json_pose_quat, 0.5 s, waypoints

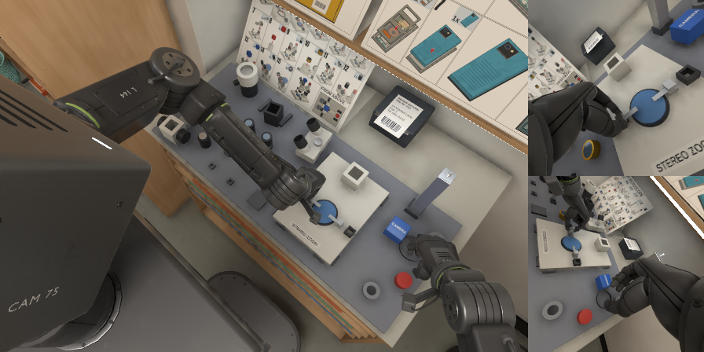R 423 -232 169, 0 0 -100, 76 65 0, 23, tips 12 22 104, 18 58 105, 3 58 105, -10 58 102, -23 60 92. L 431 26 57, -8 -2 -100, -100 -4 8, 3, tips 14 -28 105, 14 -49 106, 6 -38 53, -8 -36 46, -19 -35 42. Base. Camera 144 -141 883, 28 32 -91, 68 -73 -5
{"right": {"position": [0.423, -0.232, 0.169], "rotation": [0.001, -0.417, -0.909, -0.001], "gripper": 0.023, "thumb": [0.012, 0.022, 0.104], "index": [0.018, 0.058, 0.105], "middle": [0.003, 0.058, 0.105], "ring": [-0.010, 0.058, 0.102], "little": [-0.023, 0.060, 0.092]}, "left": {"position": [0.431, 0.026, 0.057], "rotation": [0.034, 0.720, -0.693, -0.023], "gripper": 0.003, "thumb": [0.014, -0.028, 0.105], "index": [0.014, -0.049, 0.106], "middle": [0.006, -0.038, 0.053], "ring": [-0.008, -0.036, 0.046], "little": [-0.019, -0.035, 0.042]}, "base": [0.000, 0.000, 0.000]}

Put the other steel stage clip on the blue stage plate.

{"right": {"gripper": 0.024, "thumb": [0.012, 0.021, 0.104]}, "left": {"position": [0.431, 0.026, 0.049], "rotation": [0.032, 0.720, -0.693, -0.028], "gripper": 0.000, "thumb": [0.015, -0.037, 0.102], "index": [0.015, -0.039, 0.102], "ring": [-0.008, -0.036, 0.047], "little": [-0.018, -0.035, 0.042]}}
